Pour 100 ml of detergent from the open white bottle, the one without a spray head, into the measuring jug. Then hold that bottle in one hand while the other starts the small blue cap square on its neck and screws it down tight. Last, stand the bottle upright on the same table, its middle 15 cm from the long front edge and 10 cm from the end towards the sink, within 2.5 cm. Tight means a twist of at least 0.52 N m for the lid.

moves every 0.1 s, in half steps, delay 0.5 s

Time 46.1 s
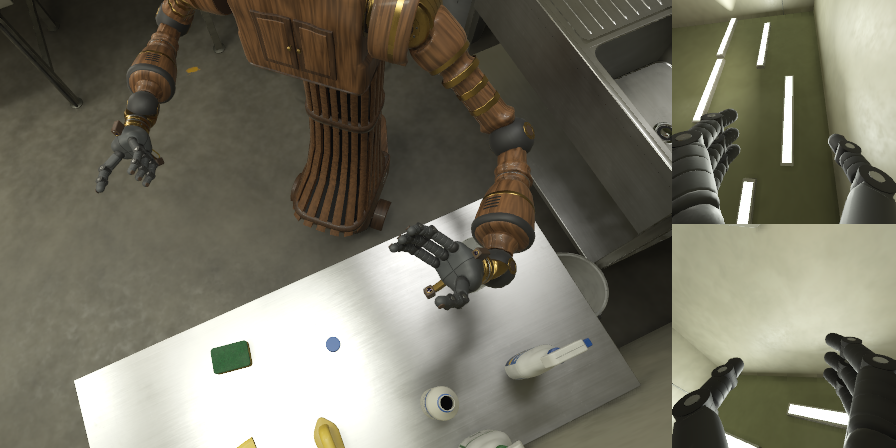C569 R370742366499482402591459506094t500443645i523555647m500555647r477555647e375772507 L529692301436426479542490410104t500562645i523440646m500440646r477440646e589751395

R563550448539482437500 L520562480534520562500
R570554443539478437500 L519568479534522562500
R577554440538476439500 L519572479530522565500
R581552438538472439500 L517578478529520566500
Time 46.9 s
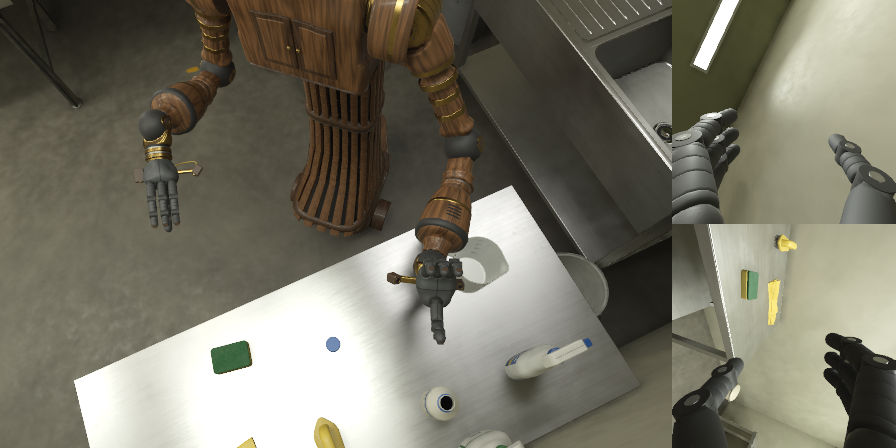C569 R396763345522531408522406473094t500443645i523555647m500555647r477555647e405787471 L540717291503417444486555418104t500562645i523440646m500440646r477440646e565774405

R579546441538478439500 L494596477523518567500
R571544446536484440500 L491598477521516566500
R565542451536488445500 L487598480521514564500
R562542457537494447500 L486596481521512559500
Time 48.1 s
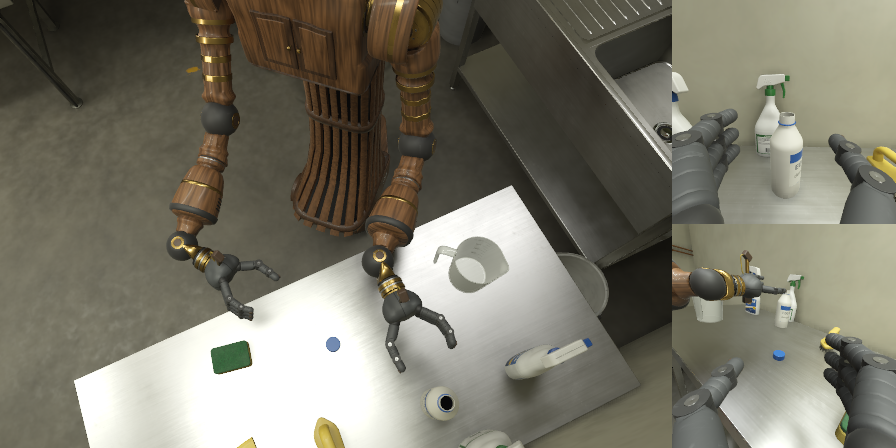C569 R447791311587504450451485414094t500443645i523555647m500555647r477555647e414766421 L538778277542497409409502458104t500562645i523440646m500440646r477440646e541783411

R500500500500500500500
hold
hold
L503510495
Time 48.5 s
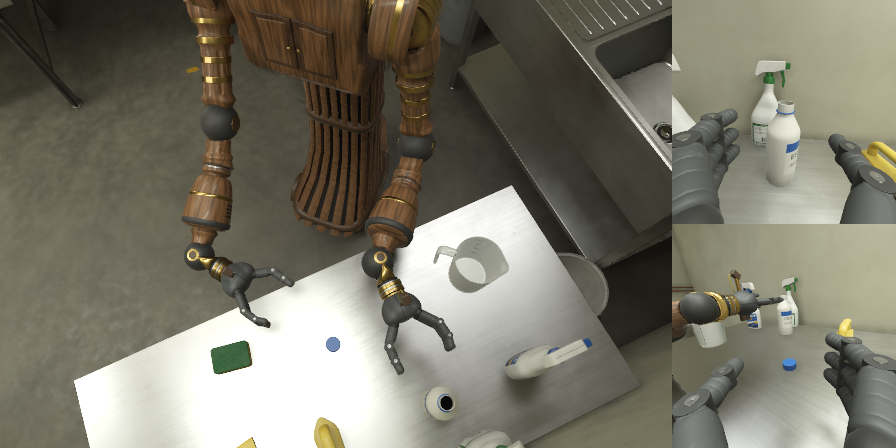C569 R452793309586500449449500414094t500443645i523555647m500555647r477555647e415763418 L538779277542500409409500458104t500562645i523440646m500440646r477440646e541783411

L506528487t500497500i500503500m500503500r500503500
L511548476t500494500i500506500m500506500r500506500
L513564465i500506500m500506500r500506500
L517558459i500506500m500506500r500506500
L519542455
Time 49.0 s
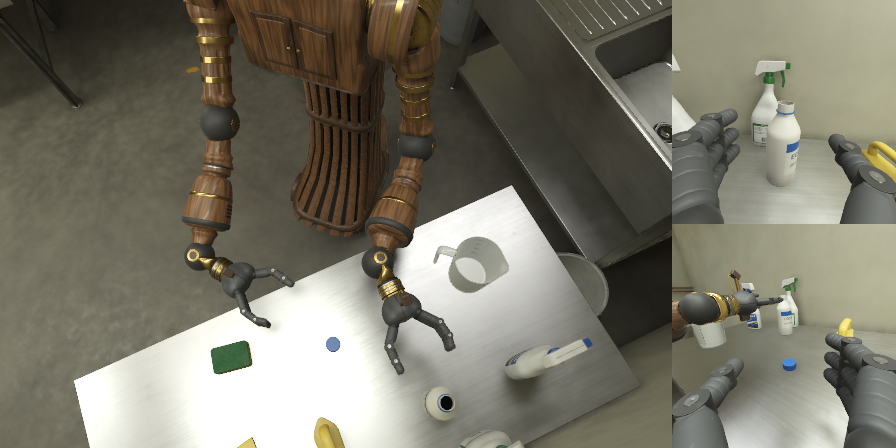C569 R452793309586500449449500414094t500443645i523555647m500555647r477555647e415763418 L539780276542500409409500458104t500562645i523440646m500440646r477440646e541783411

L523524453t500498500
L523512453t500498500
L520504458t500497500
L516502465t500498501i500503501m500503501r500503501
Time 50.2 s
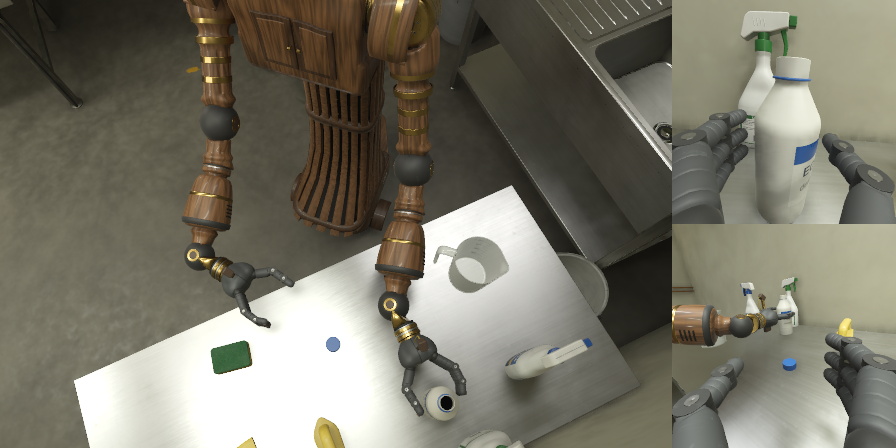C569 R452793309586500449449500414094t500443645i523555647m500555647r477555647e415763418 L549796254542499409409500458083t500553645i523452646m500452646r477452646e537772387

Lt500495500i500505500m500505500r500505500
Li500505500m500505500r500505500
Lt500496500i500502500m500502500r500502500
Lt500486499i500506500m500506500r500506500
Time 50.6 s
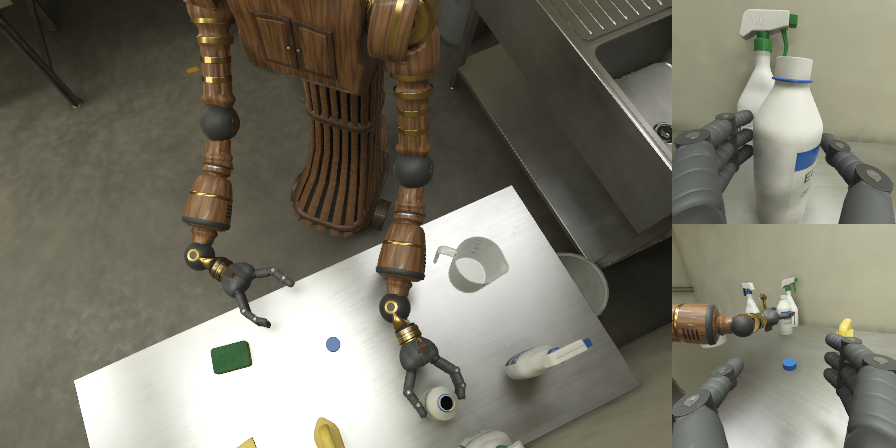C569 R452793309586500449449500414094t500443645i523555647m500555647r477555647e415763418 L549796253542500409409500458072t500549645i523459646m500459646r477459646e537772387

Lt500475497i500511499m500511499r500511499
Lt500472495i500513498m500514498r500514498
Lt500472494i500515497m500516497r500516497
Lt500472494i500516497
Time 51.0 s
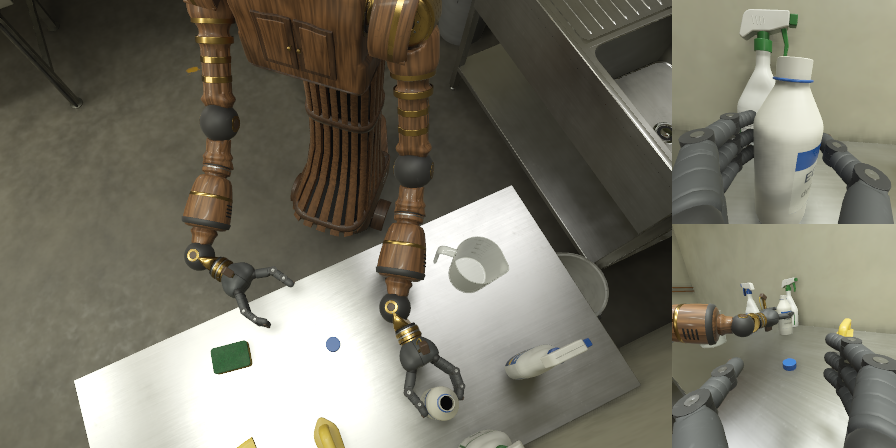C569 R452793309586500449449500414094t500443645i523555647m500555647r477555647e415763418 L549796253542500409409500458067t500547645i523462646m500462646r477462646e537772388

hold
hold
L500478500
L503454502
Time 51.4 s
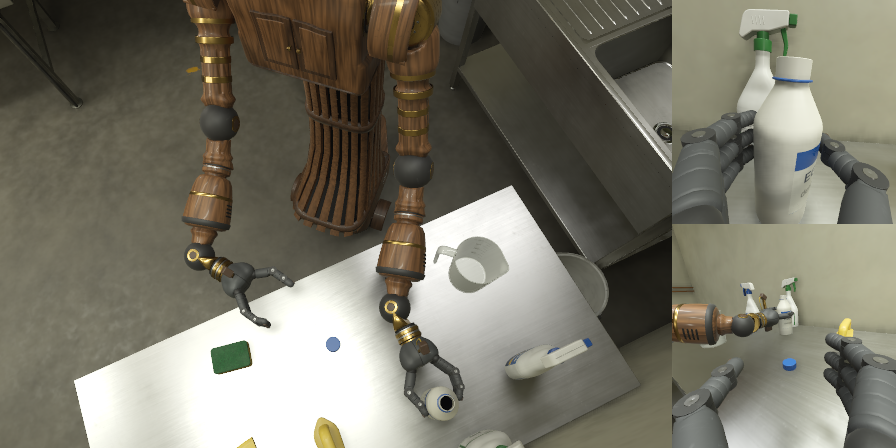C569 R452793309586500449449500414094t500443645i523555647m500555647r477555647e415763418 L549796253542500409409500458063t500544645i523463646m500463646r477463646e537772387

L515428514497494501500
L528418530494488501500
L544420545494482501500
L559428555493478500500
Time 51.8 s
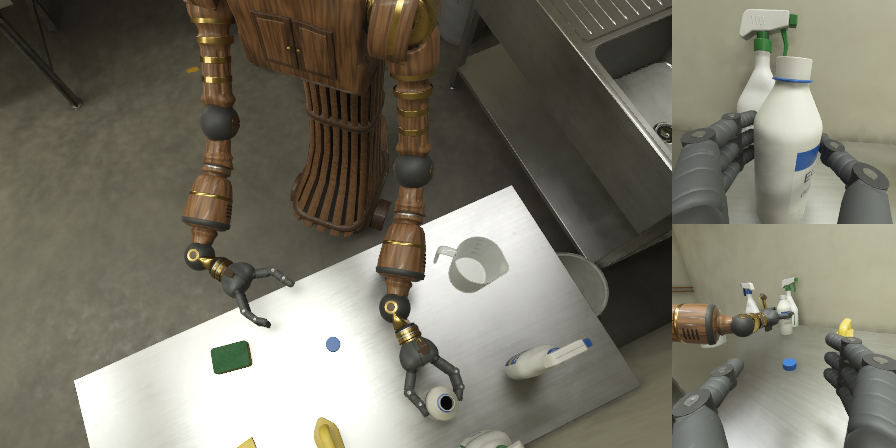C569 R452793309586500449449500414094t500443645i523555647m500555647r477555647e415763418 L549796253542500409409500458063t500544645i523463646m500463646r477463646e537772388

L564440563494476498500
L565448566497474498500
L564454570497474498500
L563458576498474496500
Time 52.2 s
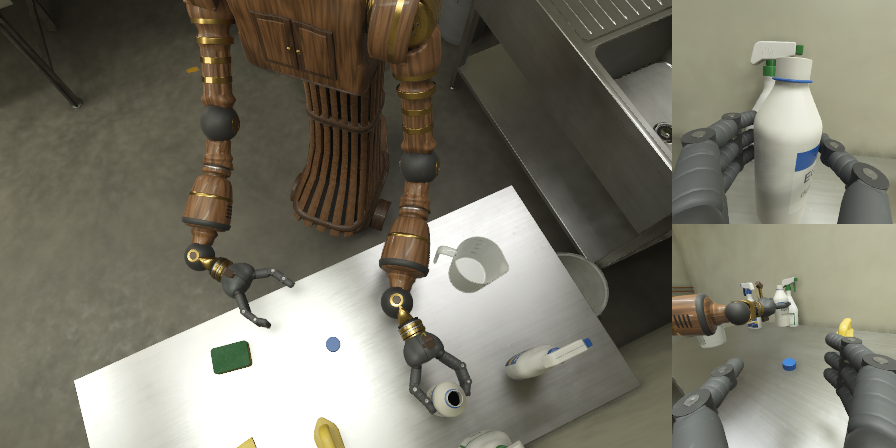C569 R452793309586500449449500414094t500443645i523555647m500555647r477555647e415763418 L555779259549498413413498451063t500544645i523463646m500463646r477463646e544775394

R499498502 L562460581499474494500
L559462581497474493500
L554464585497474493500
L552466589498476492500
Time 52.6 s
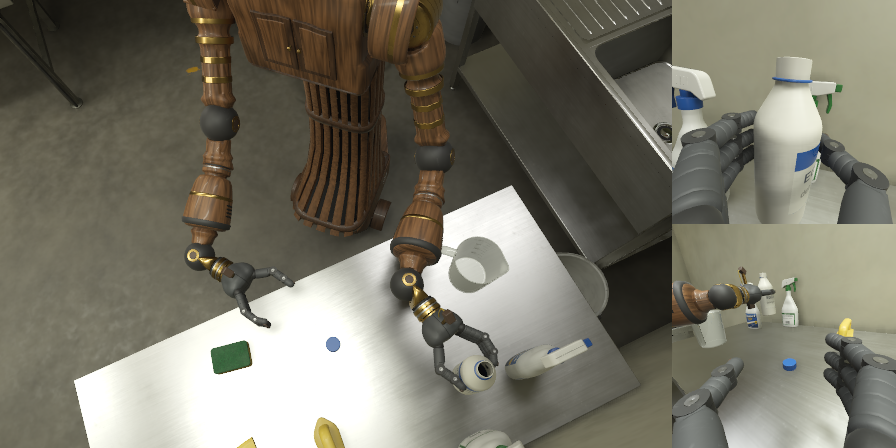C569 R452793309586500449449500414094t500443645i523555647m500555647r477555647e415763418 L568769272562496422422497438063t500544645i523463646m500463646r477463646e555776401

L547468593499476490500
L543470595499478490500
L537472598499478490500
L533476600501480487500
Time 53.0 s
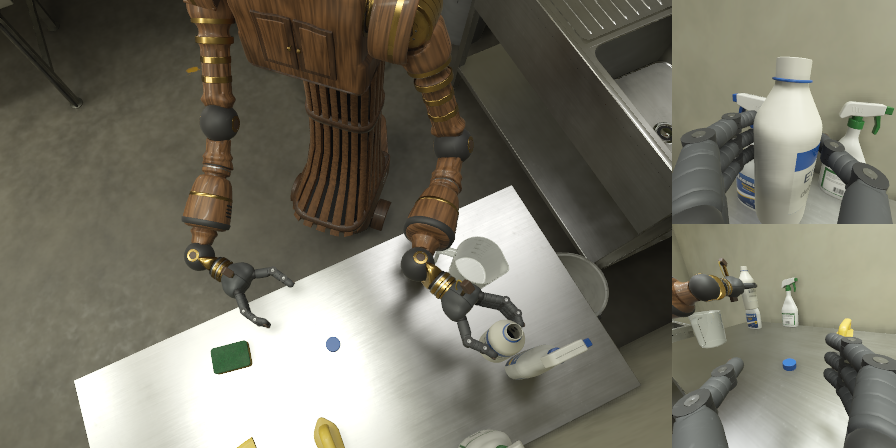C569 R452793309586500449449500414094t500443645i523555647m500555647r477555647e415763418 L581761289575493435435500424063t500544645i523463646m500463646r477463646e568774409

L526484603503484485500
L522496605504486483500
L518514605509490482500
L513530601515496484500
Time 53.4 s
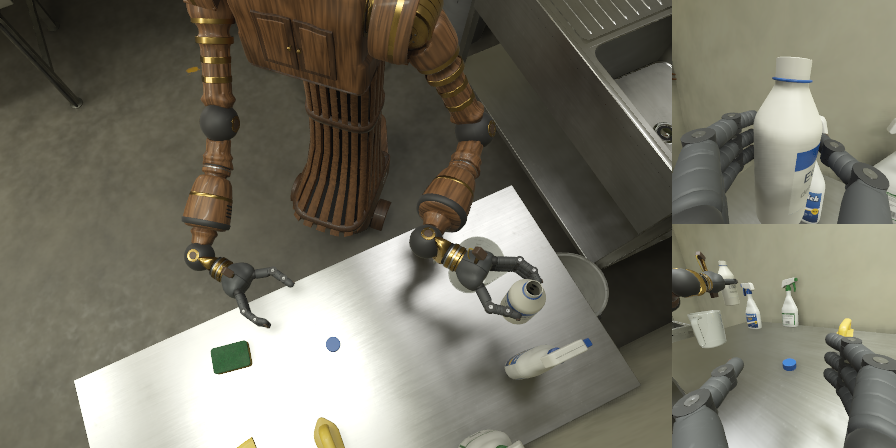C569 R452793309586500449449500414094t500443645i523555647m500555647r477555647e415763418 L592754313585487449449505414063t500544645i523463646m500463646r477463646e582769418

L509552592522502488500
L509568582526506493500
L506578571531506496500
L505584563534506498500
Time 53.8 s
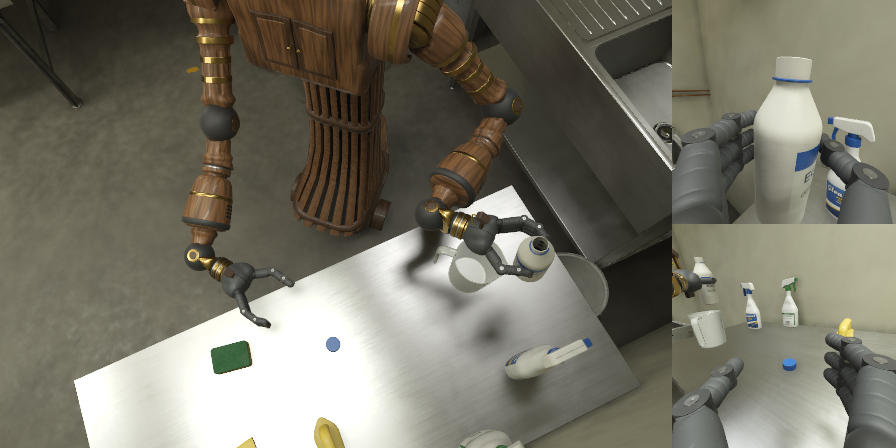C569 R452793309586500450450500414094t500443645i523555647m500555647r477555647e415763418 L596753333587481455457513411063t500544645i523463646m500463646r477463646e597759430

L501586558535506501500
L498580551538506501500
L493550526541504491500
L490514501541502481500
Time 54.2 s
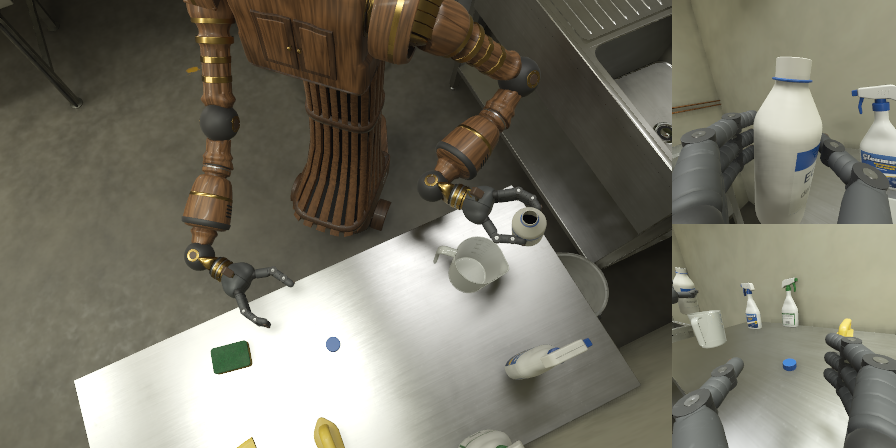C569 R452793309586500449449500414094t500443645i523555647m500555647r477555647e415763418 L598768353584485448456535418063t500544645i523463646m500463646r477463646e602752446

L486494484539500477500
L486486481538500475500
L486480481536500473500
L486476484536500473500
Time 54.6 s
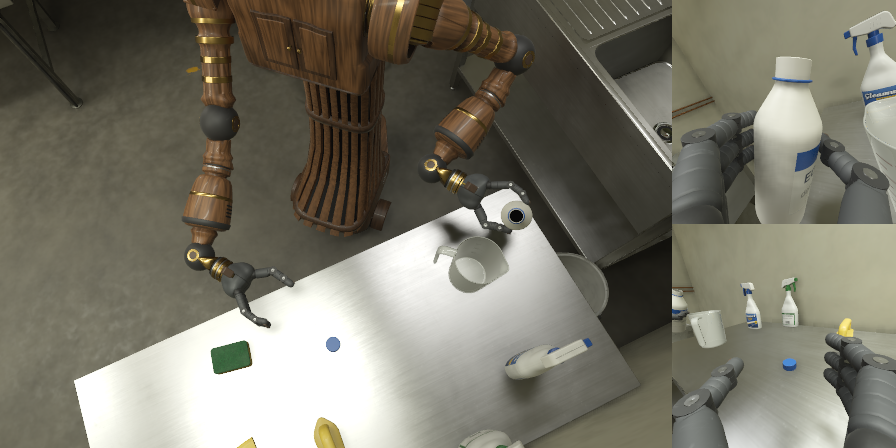C569 R452793309586500449449500414094t500443645i523555647m500555647r477555647e415763418 L598784363582498443453555431063t500544645i523464646m500463646r477463646e599753459

L489478488536500473500
L492480490535500475500
L495484492527500480500
L496488495519500486500
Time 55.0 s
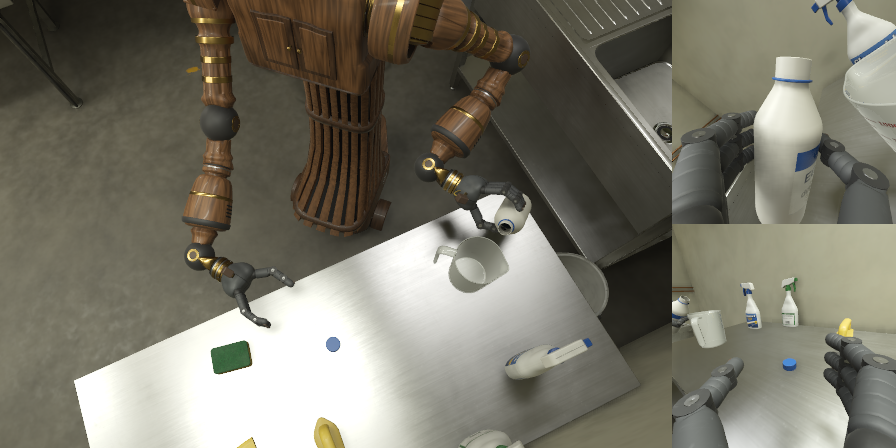C569 R452793309586500449449500414094t500443645i523555647m500555647r477555647e415763418 L595783359582500442467582454063t500544645i523464646m500463646r477464646e598756457

L497492498510500492500
hold
hold
hold
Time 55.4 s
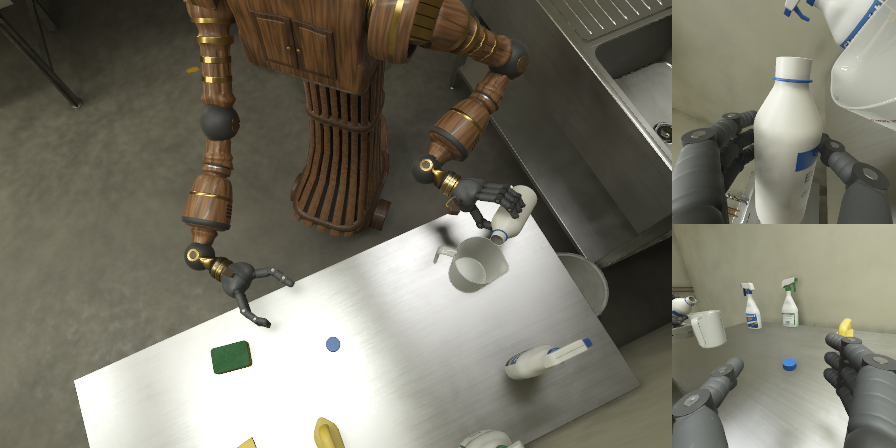C569 R452793309586500449449500414094t500443645i523555647m500555647r477555647e415763418 L593779357582500442482595474063t500544645i523464646m500464646r477464646e598756454

hold
L500496500504500498500
L500496500508500495500
L498494499509500494500
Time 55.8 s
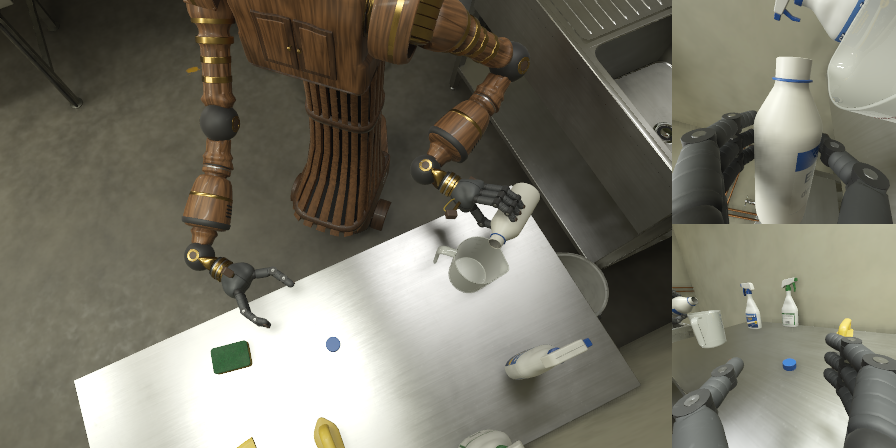C569 R452793309586500449449500414094t500443645i523555647m500555647r477555647e415763418 L593778356582500442486597480063t500544645i523464646m500464646r477464646e598756454

L497494501506500494500
L499496502504500498500
hold
L500498500501500498500
hold
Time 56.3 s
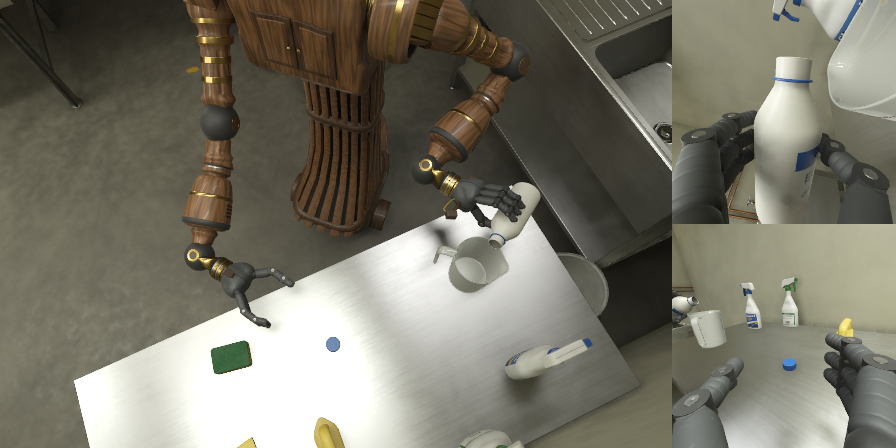C569 R452793309586500449449500414094t500443645i523555647m500555647r477555647e415763418 L593778356582500442488598483063t500544645i523464646m500464646r477464646e598756453

hold
hold
hold
hold
